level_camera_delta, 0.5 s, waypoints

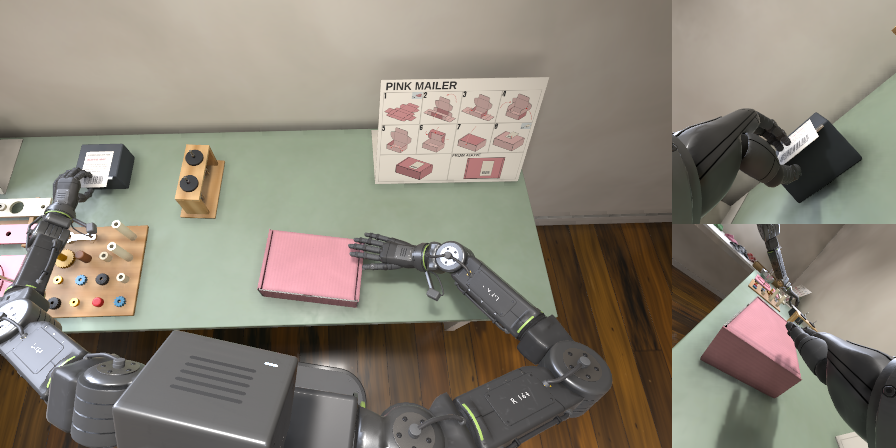R 109 947 294, -30 95 9, -91 -31 28, 25, tips 46 87 63, 23 120 81, 3 129 86, -15 121 82, -34 103 72. L -675 963 528, -2 77 64, 2 64 -77, 28, tips 13 -19 104, 18 -60 105, 3 -60 105, -10 -60 102, -24 -62 91. Base. Camera 1042, 0 92 39, 100 0 0

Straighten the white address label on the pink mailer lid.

R500500500500500500501t500500500i500500500m500499501r500501499l500499500 L500499500500500500488t500495500i500507500m500507500r500509500l500508500 B500500500
